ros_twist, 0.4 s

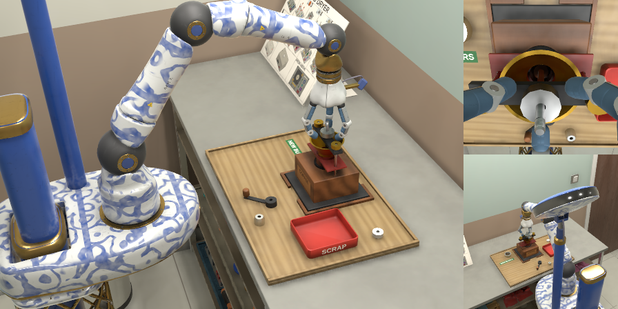R 571 -1 190, 0 1 -100, -49 -87 -1, 50, tips 0 -33 146, 29 17 147, -29 17 146. Base. Camera -11 -1308 1115, 20 80 -57, 96 -28 -6

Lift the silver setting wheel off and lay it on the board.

twist: {linear: {x: 0.000, y: 0.000, z: 0.000}, angular: {x: 0.00, y: 0.00, z: 0.00}}
gripper: {position: 0.036}
thumb: {thumb_x: 0.000, thumb_y: 0.021, thumb_z: 0.000}
index: {index_x: -0.018, index_y: -0.012, index_z: 0.000}
middle: {middle_x: 0.014, middle_y: -0.009, middle_z: 0.000}
cmd_vel: {linear: {x: 0.000, y: 0.000}, angular: {z: 0.000}}
